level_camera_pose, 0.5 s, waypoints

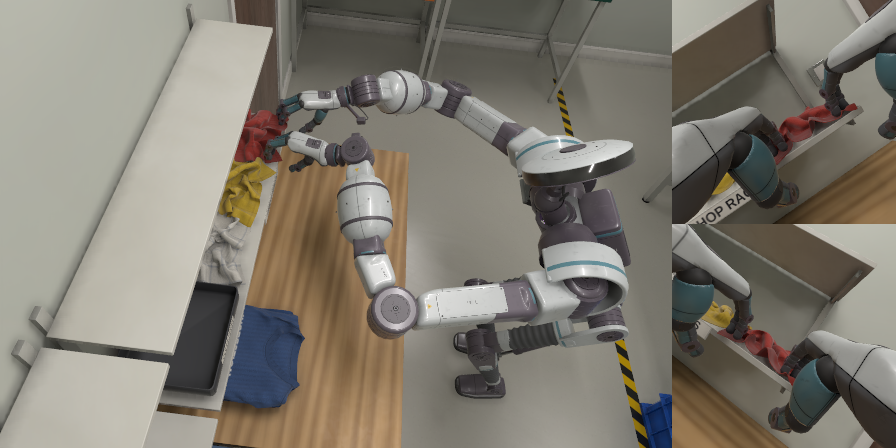R -62 1120 1191, -59 81 -6, -80 -59 -9, 61, tips 21 17 153, 30 98 154, 6 99 154. L -84 1119 1035, -56 82 14, 79 58 -19, 58, tips 21 -19 153, 30 -97 155, 5 -98 154. Base. Camera 2194, 5 81 58, 100 -7 0
R485780548441581494420441491061t500500500i500500500m500500500 L479780509444582514579558481058t500500500i500500500m500500500 B500500500

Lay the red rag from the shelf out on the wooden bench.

R486780547442581494419442491055t500505500i500497500m500497500 L481780509444582514580557481047t500494500i500506500m500506500
